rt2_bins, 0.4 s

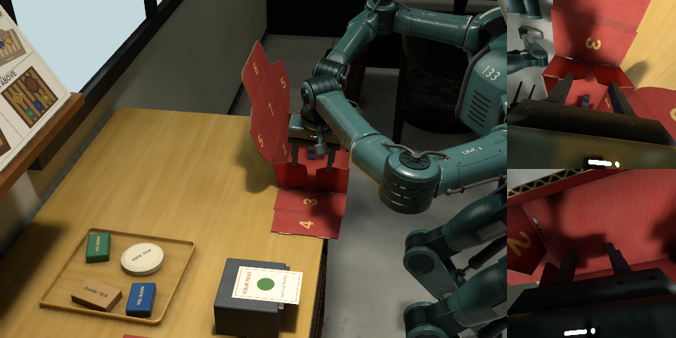R 483 -33 816, 14 0 -99, 1 100 0, 55. L 468 131 885, 8 -25 -97, 100 0 8, 66. Base. Camera 357 1251 1644, 18 -80 -57, -98 -20 -3

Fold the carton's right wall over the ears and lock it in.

0 128 128 128 128 128 128 128 128 127 125 128 128 128 100 128 128 128
